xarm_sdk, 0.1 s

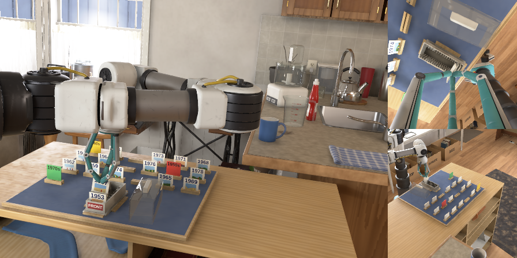R 239 -406 106, 9 8 -99, -70 71 0, 0, tips 0 -8 199, 4 3 199, -4 3 199. Base. Camera -772 -22 561, 80 -54 -27, -54 -84 8
arm.set_servo_cartesian([239.2, -405.7, 105.8, -179.9, 7.0, -135.4])
arm.set_gripper_position(0)
arm.move_thumb(0.0, -7.9, 199.0)
arm.move_index(3.9, 3.0, 199.1)
arm.move_middle(-4.4, 3.0, 198.9)
base.move(0.0, 0.0, 0.0)

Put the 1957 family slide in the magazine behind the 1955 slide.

arm.set_servo_cartesian([237.9, -404.8, 98.7, -179.5, 7.4, -135.4])
arm.set_gripper_position(45)
arm.move_thumb(0.0, 5.8, 194.1)
arm.move_index(-12.0, -7.5, 191.0)
arm.move_middle(11.3, -6.5, 191.7)
